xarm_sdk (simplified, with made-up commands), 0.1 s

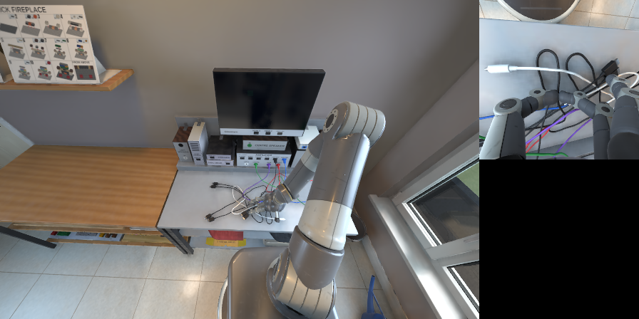R 430 -19 33, 16 21 -97, 8 97 22, 0, tips 0 -12 159, 30 94 176, 0 8 162, -30 95 176. Base. Camera 19 153 920, 68 -3 -74, -4 -100 0
arm.set_servo_cartesian([429.9, -19.0, 32.9, 167.0, 7.7, 173.4])
arm.set_gripper_position(0)
arm.move_thumb(0.0, -12.3, 159.1)
arm.move_index(30.3, 94.2, 175.9)
arm.move_middle(0.0, 8.3, 161.6)
arm.move_ring(-30.3, 94.5, 176.3)
base.move(0.0, 0.0, 0.0)

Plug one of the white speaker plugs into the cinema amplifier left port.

arm.set_servo_cartesian([427.8, -33.1, 28.1, 167.7, 6.0, 170.6])
arm.move_thumb(0.0, -2.4, 152.3)
arm.move_index(30.3, 95.1, 175.8)
arm.move_middle(0.0, -8.5, 150.9)
arm.move_ring(-30.3, 95.4, 176.3)
base.move(0.2, 0.0, 0.0)
